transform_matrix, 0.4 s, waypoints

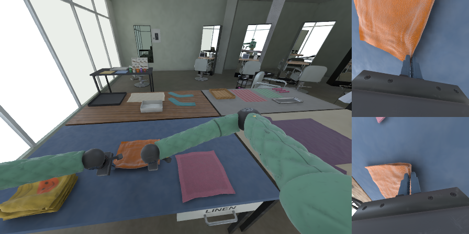R 605 64 847, 41 0 -91, -91 0 -41, 6. L 607 309 846, 42 -1 -91, -91 0 -42, 4. Base. Head -7 33. Camera 151 -7 1474, 83 -10 -55, -12 -99 0
right matrix: -0.004 -0.910 0.414 0.605 -1.000 0.004 0.000 0.064 -0.002 -0.414 -0.910 0.847; gripper: 0.006
left matrix: -0.006 -0.909 0.417 0.607 -1.000 0.004 -0.008 0.309 0.005 -0.417 -0.909 0.846; gripper: 0.004
base: 0.000 0.000 0.000
head: -0.122 0.575

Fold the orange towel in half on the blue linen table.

right matrix: -0.004 -0.910 0.414 0.585 -1.000 0.004 0.000 0.065 -0.002 -0.414 -0.910 0.833; gripper: 0.007
left matrix: -0.007 -0.909 0.418 0.587 -1.000 0.004 -0.008 0.309 0.006 -0.418 -0.909 0.831; gripper: 0.000
base: 0.000 -0.001 0.000
